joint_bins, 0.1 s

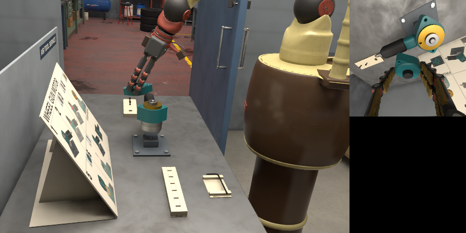R joints -22 -2 64 84 -45 17 70, 585 161 193, 41 -6 -91, 11 99 -1, 69. Torso joints 407. Base. Camera 364 1201 527, 8 -92 -39, -99 -12 8

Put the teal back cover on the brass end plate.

115 112 143 127 106 136 162 106 128 128 128 128
